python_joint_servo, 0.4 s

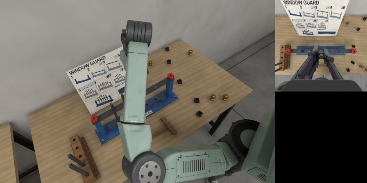R joints -56 109 53 100 76 100 147, 713 -17 388, 39 -14 -91, -34 -94 0, 12. Torso joints 596. Base. Camera 350 318 874, 43 -42 -80, -78 -62 -9
arm.servo_j([-0.983, 1.911, 0.920, 1.750, 1.320, 1.746, 2.558])
arm.gripper.move(0.012)
torso.move(0.596)
base.move(0.000, 0.000, 0.000)

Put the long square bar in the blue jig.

arm.servo_j([-1.028, 1.775, 1.009, 1.932, 1.421, 1.659, 2.503])
arm.gripper.move(0.000)
